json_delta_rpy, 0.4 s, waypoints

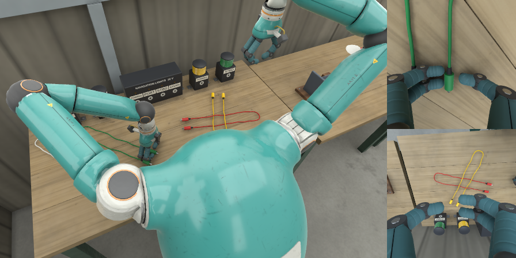R 326 -294 1151, 0 0 -100, 0 100 0, 22, tips 0 -20 129, 12 19 131, -12 19 131. L 346 106 819, 0 0 -100, 66 -75 1, 21, tips 0 20 129, 12 -19 130, -12 -19 130. Base. Camera -175 189 1614, 55 -28 -79, -42 -91 2

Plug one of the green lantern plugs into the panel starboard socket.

{"right": {"position": {"x": 0.1, "y": 0.0, "z": -0.1}, "thumb": {"thumb_x": 0.0, "thumb_y": 0.0, "thumb_z": 0.1}, "index": {"index_x": 0.0, "index_y": 0.5, "index_z": -0.4}, "middle": {"middle_x": 0.0, "middle_y": 0.5, "middle_z": -0.4}}, "left": {"position": {"x": -0.1, "y": 0.2, "z": -0.7}, "rotation": {"roll": 0.0, "pitch": 0.0, "yaw": 0.1}, "grip": 0.10, "thumb": {"thumb_x": 0.0, "thumb_y": -6.0, "thumb_z": 0.0}, "index": {"index_x": 0.0, "index_y": 4.0, "index_z": 0.0}, "middle": {"middle_x": 0.0, "middle_y": 4.0, "middle_z": 0.0}}}
